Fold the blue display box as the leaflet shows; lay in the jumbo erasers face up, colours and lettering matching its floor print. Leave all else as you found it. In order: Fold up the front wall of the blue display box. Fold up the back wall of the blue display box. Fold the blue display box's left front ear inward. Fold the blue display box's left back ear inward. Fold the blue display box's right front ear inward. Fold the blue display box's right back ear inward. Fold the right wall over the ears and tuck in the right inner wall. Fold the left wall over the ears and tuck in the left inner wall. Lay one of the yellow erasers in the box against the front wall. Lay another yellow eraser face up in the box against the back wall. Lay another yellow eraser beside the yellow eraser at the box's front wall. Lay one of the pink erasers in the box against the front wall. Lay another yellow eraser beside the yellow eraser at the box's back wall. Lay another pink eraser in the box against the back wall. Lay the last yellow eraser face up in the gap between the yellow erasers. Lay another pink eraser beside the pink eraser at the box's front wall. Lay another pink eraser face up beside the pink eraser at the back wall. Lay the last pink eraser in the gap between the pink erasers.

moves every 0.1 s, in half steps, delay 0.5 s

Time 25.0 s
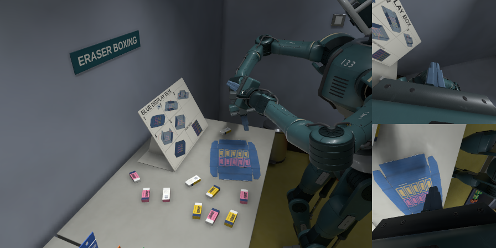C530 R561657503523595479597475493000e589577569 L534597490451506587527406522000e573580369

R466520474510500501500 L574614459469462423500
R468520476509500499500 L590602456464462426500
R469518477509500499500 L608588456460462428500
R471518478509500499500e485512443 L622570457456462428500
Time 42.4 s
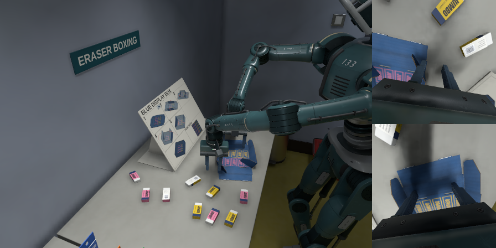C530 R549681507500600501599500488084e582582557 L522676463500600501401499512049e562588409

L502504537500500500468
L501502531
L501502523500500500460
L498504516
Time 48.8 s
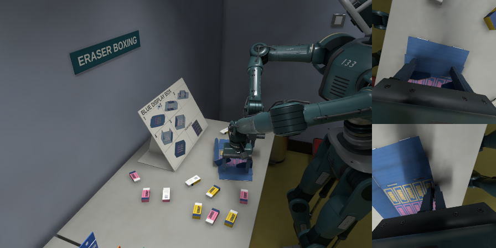C530 R566677493499600500599501488016e581582555 L544680463500600500401500512084e562585402

R467454515
R437468524500500500472e503478505
R411486532e500492500
R394498538e496508493
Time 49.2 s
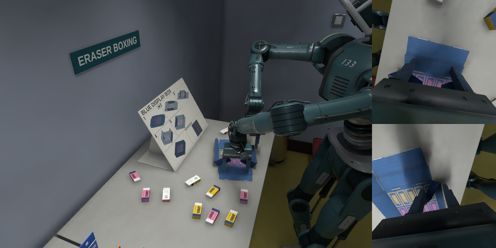C530 R566674498500600500599500488048e583580558 L544680463500600500401500512084e562585402

R389504541e492516484
R387504542e489520476
R391506542e483526466
R401506538e485526462 Le500512507
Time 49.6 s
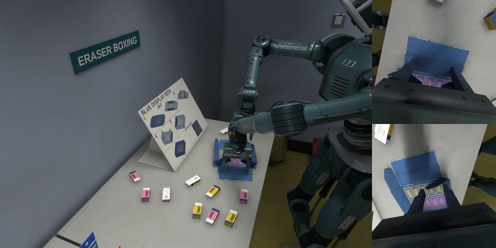C530 R557665501499600500599501488040e584574561 L544680463500600500401500512084e562585402

R439506523
R477502508
R496504500
hold
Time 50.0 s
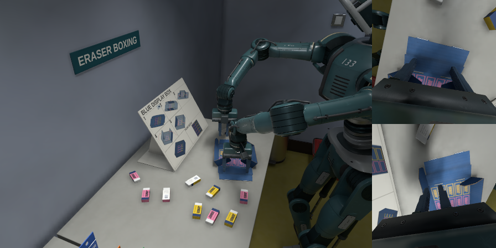C530 R534665510500600500599500488022e582577558 L544680463500600500401500512084e562585402

hold
hold
R496504500
R494506502
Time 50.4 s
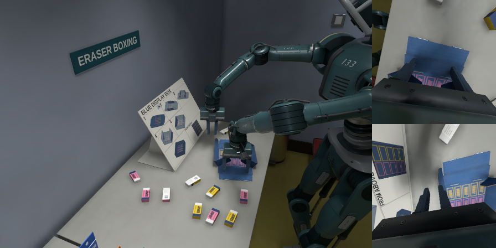C530 R523665514500600500599500488022e580581553 L544680463500600500401500512084e562584402

hold
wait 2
R486526504
R475550509
R480560506
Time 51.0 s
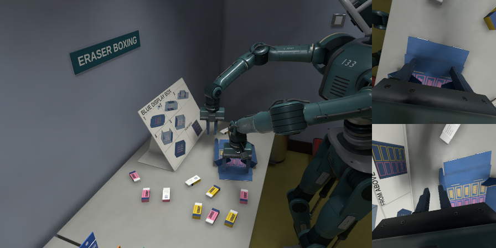C530 R523666514500600501599500488022e580582552 L544680463500600500401500512084e562584402

R495552503500500500518
R521532503
R540512503500500500533e512484537
R542504494e507478529
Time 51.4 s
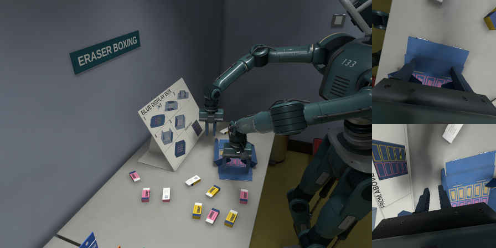C530 R521671515500600501599500488022e579586550 L544680463500600500401500512084e562584402

R534502483500500500520
R527502468
R520502458
R510502453
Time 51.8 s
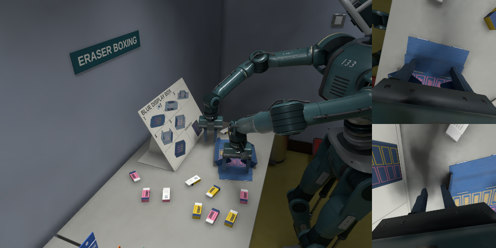C530 R524677516500600500599501488043e581588551 L544680463500600500401500512084e562584402

R501502454501500497494
R496504457
R493504464499500498469
R493502471
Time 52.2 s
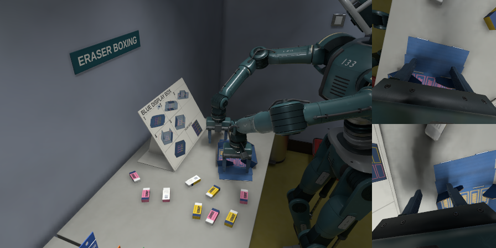C530 R531677510499600500599501488063e581586553 L544680463500600500401500512084e562584402

R495502477500500500460
R496504486
R496504493
R496502498
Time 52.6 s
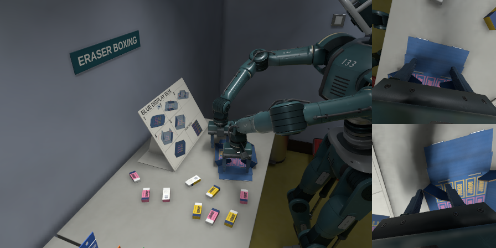C530 R531677500500600501599500488048e579588546 L544680463500600500401500512084e562584402

hold
R499502498499500498497
R498502501499500498530
R495502508
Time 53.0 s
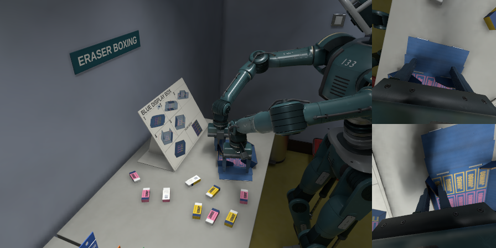C530 R531677497500600501599500488012e578588543 L544680463500600500401500512084e562584402

R493500519498500501540
R497492525500500500532e503484519
R504482524500500500500
R503468515
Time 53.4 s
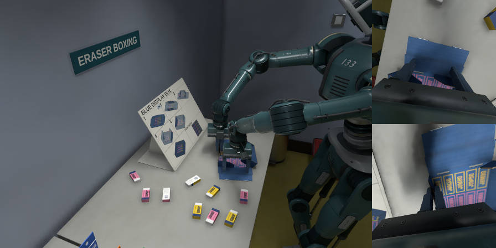C530 R531677497500600501599500488009e578588543 L544680463500600500401500512084e562584402

R502456506 L502520499
R516456506 L502496499
R536464508499500498460 L500466500500500500514
R555480512500500500460e513468539 L499430506
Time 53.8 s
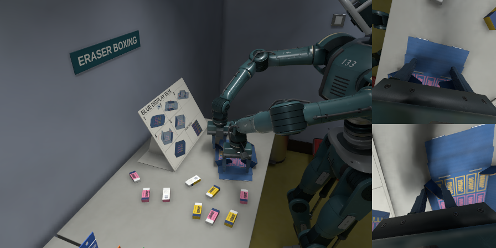C530 R531675501500600501599500488045e579586547 L544680463500600500401500512084e562584402

R568496513500500500460 L503414512
R563504512502500499465e508492523 L506436527e499462513
R549504509e512492523 L507466543e496478534
R528504506e508498516 L505490533
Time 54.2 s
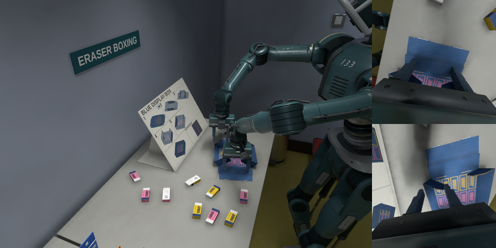C530 R535666503500600500599500488045e580579554 L544677463500600500401500512087e562583401

Re502498503
hold
hold
L500500500
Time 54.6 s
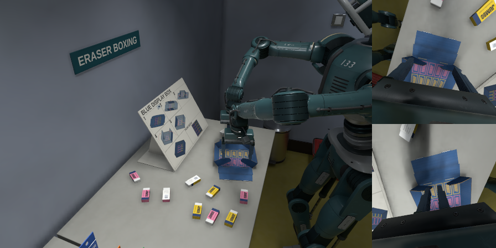C530 R548666505500600501599501488009e583575561 L545664469500600500401500512098e561575403

hold
L500500500
hold
hold
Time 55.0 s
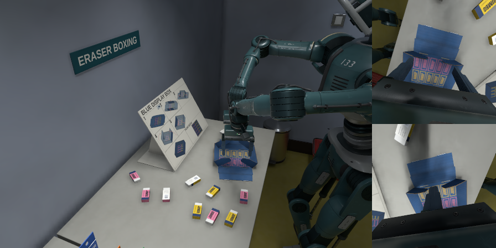C530 R549666505500600501599500488000e584575561 L545663470500600500401500512098e561575404

hold
R502500499
R503498501
hold
R500500500
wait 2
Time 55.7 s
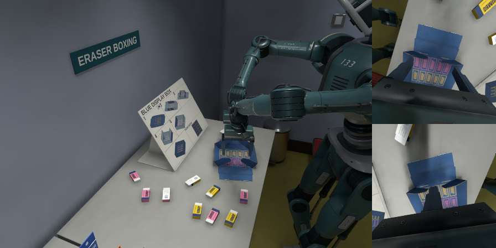C530 R549666506500600501599500488000e584575561 L545663470500600500401500512098e561575404

L499516498500500500497
R500502504 L498532497500500500483
R504508524 L498530497
R505516549502500499500 L499518498500500500481
R507526574503500501500 L502514499
R509534587504500500500 L502514499500500500484
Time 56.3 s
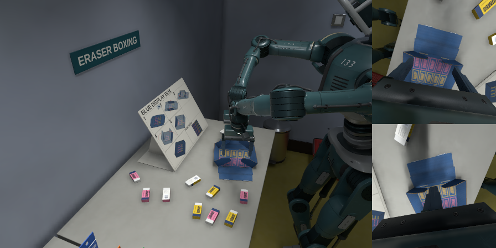C530 R549666505500600501599500488000e584575561 L545664470500600500401500512097e561575405

R510538574e526512536 L502516499
R507540551503500501500e515512519 L500516500500500500488
R502542525e500516500 L500520500
R500542507e495522492 L500520500499500498494
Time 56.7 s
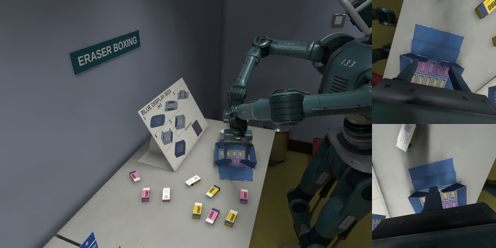C530 R550667511500600501599500488000e586575565 L545668469500600500401500512071e561578405

R499532498 L502526499
R497522495 L502530499
R497512492 L502530499
R497510488
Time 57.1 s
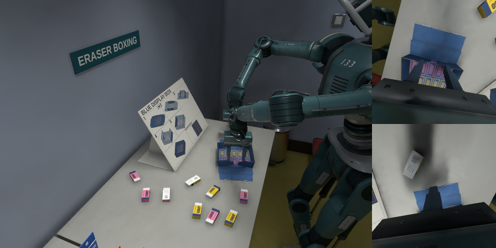C530 R552676527500600504599500488000e591579572 L545671470500600501401500512044e561580405

R497510485
R496510483
R496504483497500499500
R497500485
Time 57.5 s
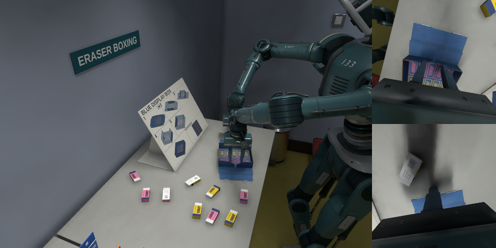C530 R552681527500600504599501488000e590582571 L545673470499600500401499511036e561581406

R497498492
hold
hold
R497494492493500500500
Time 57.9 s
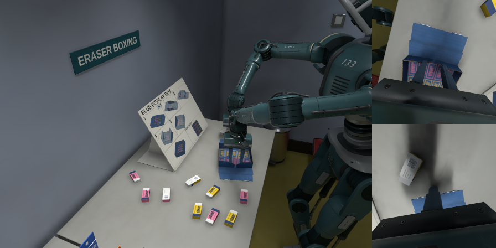C530 R552681526500600505599501488000e589582569 L545673470499600500401499511035e561581406

R496488491488500500500
R498486489478500502500
R497484488469500503500
R496482486464500504500
R495482484463498505500
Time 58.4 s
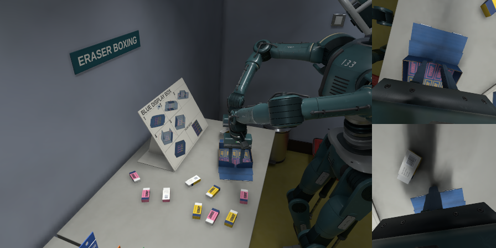C530 R552681526500600505599500488000e590582570 L545673470500600500401500512035e561581406

R495482482458500506500
R494484480458500506530e536520529
R489486479463500505500
R482486476470500505540
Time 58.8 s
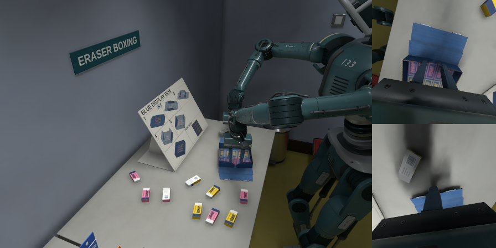C530 R552678525499599488599500487000e596583578 L545673470500600500401500512035e561581406

R478486474479500504540
R479488471488500500540
R479492468502500499540
R479496468511500498540
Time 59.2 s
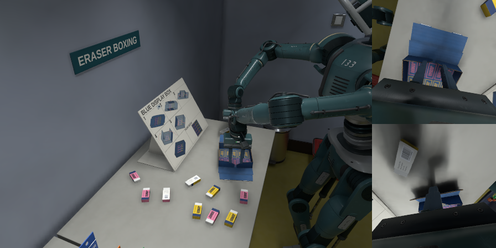C530 R552675522496593463599500488000e602586584 L545673470500600500401500512035e561581406

R487498480509500499536
hold
hold
hold
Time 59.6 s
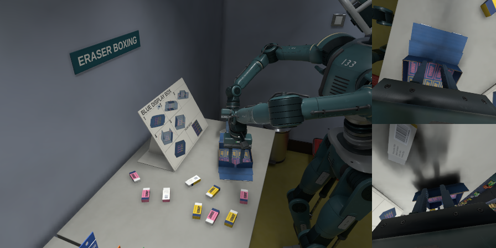C530 R548672516494586449599500488035e604589584 L545673470500600500401500512035e561581406

hold
hold
R496502500
hold
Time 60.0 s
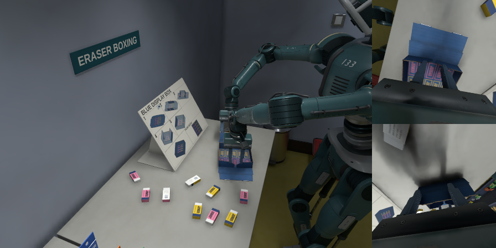C530 R546671512494588454599500488071e599588580 L545673470500600500401500512035e561581406

R496504498
hold
R497502499
hold
R497502499508508487500
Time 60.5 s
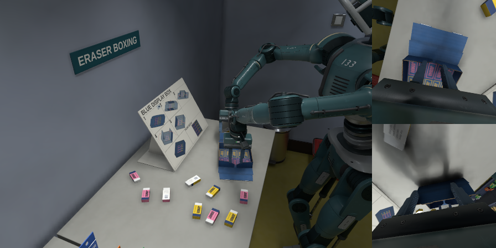C530 R546671512494588453599501488080e599588580 L545673470500600500401500512035e561581406

R499502498521522467500e458476461
R497504495531524456500
R496510491533514455500
R496512483533506459500
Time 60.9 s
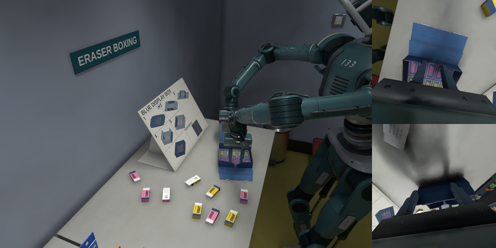C530 R545671512494588453599501488080e599588580 L545673470500600500401500512035e561581406

R496510476532506465500
R497506473530516483500
R498504475524532511500e485468477
R501504476518540524500
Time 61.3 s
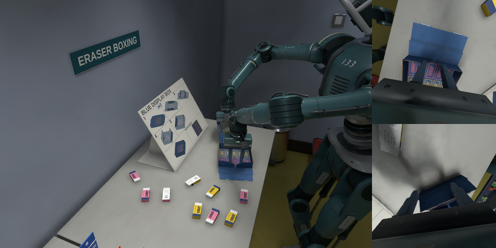C530 R545672511514595472594478473081e589585568 L545673470500600500401500512035e561581406

R501504473511536521500
R499508477511526517500
R499512487514518517500
R502516499513518516500e497496492 Le501516502
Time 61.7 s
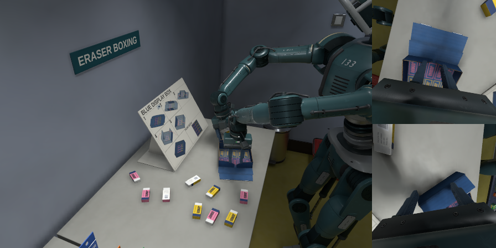C530 R545672506522597490586476456080e581582555 L545673470500600500401500512035e561581406

R508520505508524509500e501508502
R514524507504536502488e502512506
R514526507503546501500 Le500510504
R512524507502558499475
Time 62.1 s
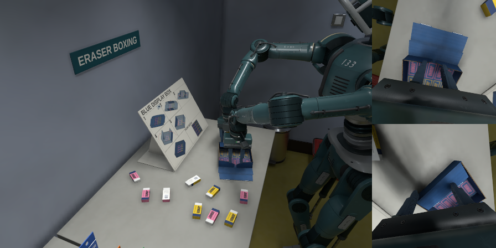C530 R545673502507600495578492438080e581578554 L545673470500600500401500512035e561581406

R508518505502568499500e502512503
R505516504502572499475e505526511
R497510499499570498500e502516503
R493504500499562498482
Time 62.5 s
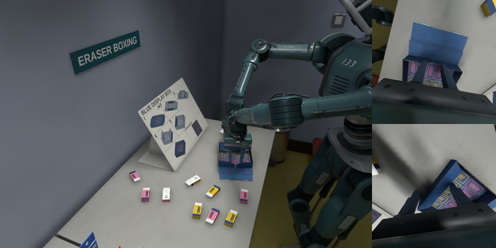C530 R548677503500600500559500420068e580578554 L545673470500600500401500512035e561581406

R492500505500548500500
R494502509503528501480
R494502509503512501500
hold
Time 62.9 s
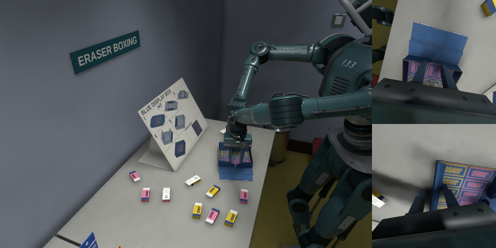C530 R550680503501600500512500401035e581581555 L545673470500600500401500512035e561581406

hold
R495502496500500500497
hold
hold
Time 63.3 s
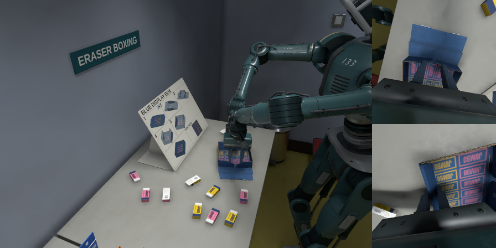C530 R549679503500600500488500401012e581581555 L545673470500600500401500511035e561581407

R495510496497500499505
R495518496
R495526496
R495532496
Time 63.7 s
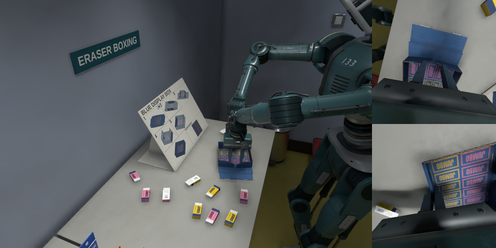C530 R549679504500600501488501401006e581581555 L545673470500600500401500512035e561581407

hold
R497526495
hold
R497524495497502499500
hold
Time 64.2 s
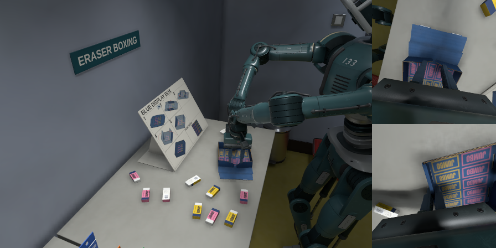C530 R549680504500600501489501401007e581582555 L545673470499600500401499512036e561581407

hold
R493510497497498499520 L502512496
R490498499497496499528 L502498496
R490484499 L502482499
R496468500500500500521 L502470499502500499462
R500456500500500500500 L501464494501498502500
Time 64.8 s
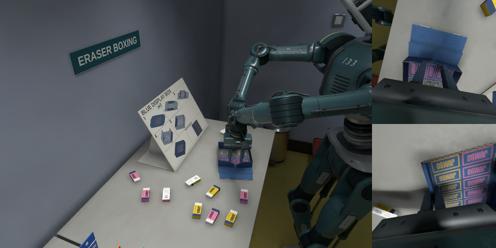C530 R549681504500600501488501401006e581582555 L545673470499600500401499512036e561581407

R501452497497498499525e502466511 L497468488500496500500
R499462491491486501500 L496482491e500484488
R496476483484472505500 L498494497
R496490483485448510500
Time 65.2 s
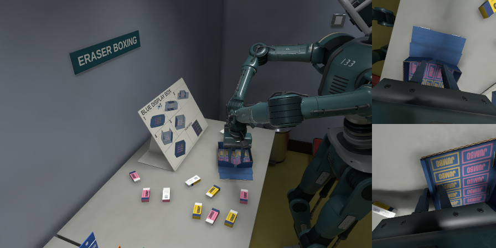C530 R548679504500600500490500401032e581580556 L545670469500600500401500512039e561579405

R500500488492426513500
R498502489494416516500
R496504491494416516500e504504509
R499504491494416513500
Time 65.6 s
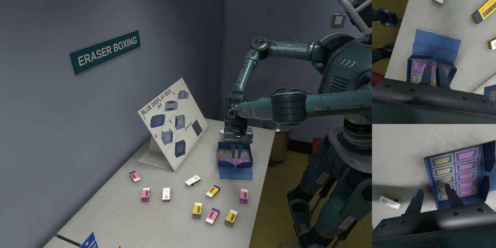C530 R547670503500600496497496400061e583575559 L544664467500600500400500510003e561575402

R499502491495416515500
R499502491494416516500
R501504490494418513500e502510503
R500504493496432512500
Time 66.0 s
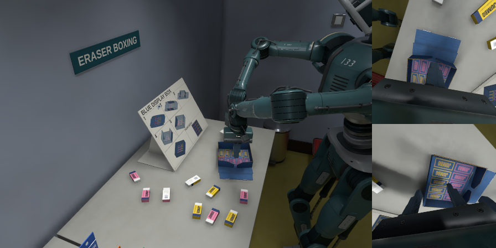C530 R547669500496599488543491410062e584577562 L544664468501600500401501510000e561575403

R498502494497450509500
R501502497499474506500
R500500500499492503500
R500500500
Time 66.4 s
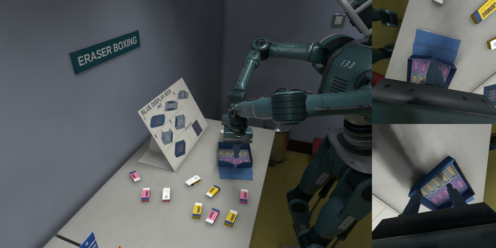C530 R547670498495598480588495453062e585579564 L544664468500600500400500510000e561576402

hold
hold
hold
hold
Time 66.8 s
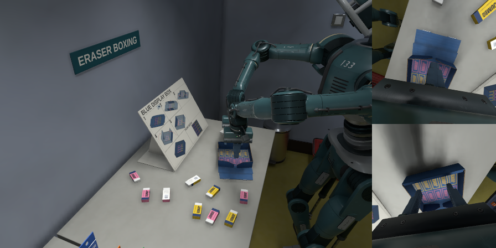C530 R547670497497597477599500490062e586581564 L544664468501600500401501510000e561576402

R503500501
hold
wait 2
R502526499 L499508477e501494487
R503550498 L496518450498500501500
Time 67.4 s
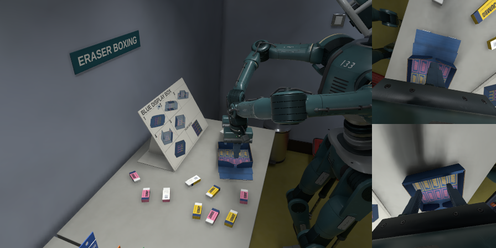C530 R547670497497597476599501490062e586581564 L544665468500600500400500510000e561576402

R503554498 L493526426497500502500
R502544499 L492534414496500500500
R502532499500498500500 L494538428
R500524500 L497540452497500499500
L496542476
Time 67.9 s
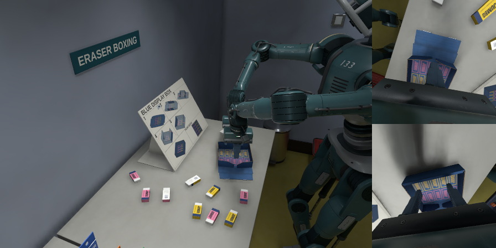C530 R547674497497597476599501490062e585584563 L544666464500600500400500510000e562575399

L496542493e498518511
L497532502
R500522500500500500500 L499522506
L498512508
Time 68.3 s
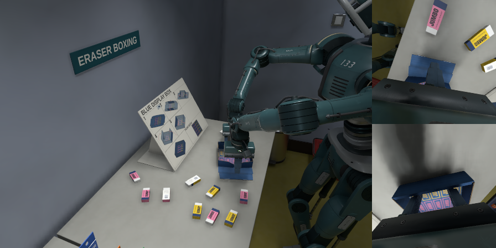C530 R548681497497597476600500490062e585587562 L543672450500600498400500510000e564578390

L499508513
L500508514
L499508517
L500502514
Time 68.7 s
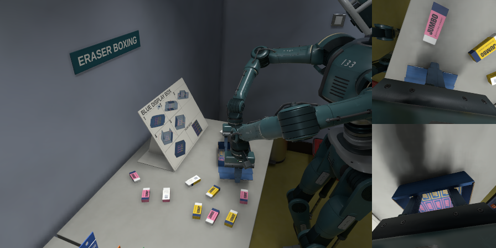C530 R548681497497597476600500490062e585588562 L543680447500600497400500510000e564582391

L500498512
hold
hold
hold
